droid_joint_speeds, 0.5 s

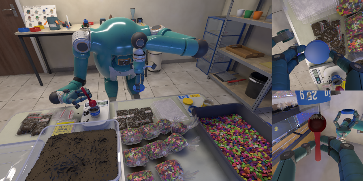R joints 16 13 31 120 122 -67 -165, 418 -236 163, 55 78 30, -82 56 5, 8, tips 0 -13 144, 12 13 147, -12 12 146. L joints 116 48 -62 120 -85 100 76, 406 33 172, 0 0 -100, 92 -38 0, 53, tips 0 35 146, 12 -35 146, -12 -35 147. Torso joints 268. Base. Camera 1019 -131 576, -80 19 -56, 24 97 -1

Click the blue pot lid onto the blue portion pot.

[0.04, -0.07, 0.04, -0.03, 0.09, -0.05, -0.04, 1.00, 0.000, 0.000, 0.000, 0.000, 0.000, 0.000, 0.000, 0.002, 0.002, 0.00, 0.00, 0.00, 0.00, 0.00, 0.00, 0.00, 0.70, 0.000, 0.000, 0.000, 0.000, -0.002, 0.002, 0.000, 0.000, 0.000, 0.000, 0.000, 0.000, 0.000]
